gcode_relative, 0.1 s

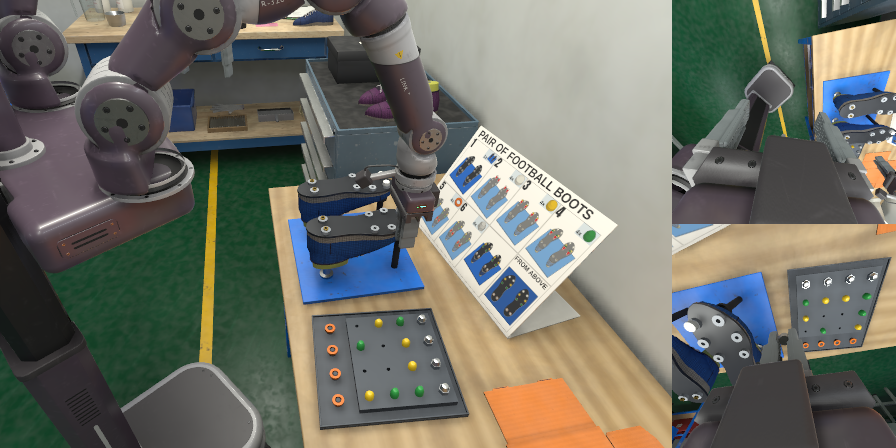R 417 -417 198, 0 -1 -100, -58 -81 0, 14. L 370 137 391, 0 0 -100, 57 -82 0, 94. Base. Camera -140 -749 724, 58 53 -62, 69 -72 3

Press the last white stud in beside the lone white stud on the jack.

T1 G91 G1 X17.8 Y12.2 Z2.8 A0.0 B0.0 C0.0 S0.2
